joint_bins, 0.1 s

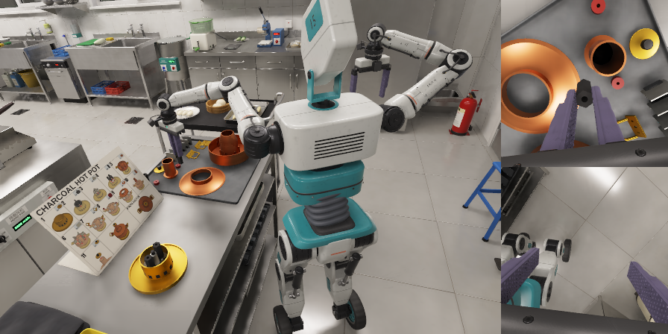R joints -17 115 55 118 -50 107 -131, 300 -310 329, 0 0 -100, 0 -100 0, 128. L joints 107 2 106 75 69 79 56, 456 549 131, 1 0 -100, 79 62 1, 22. Torso joints 377. Base. Camera -816 411 859, 81 -13 -57, -21 -97 -8

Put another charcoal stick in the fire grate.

128 128 128 128 128 128 128 255 135 129 125 144 125 126 100 0 128 128 128 128
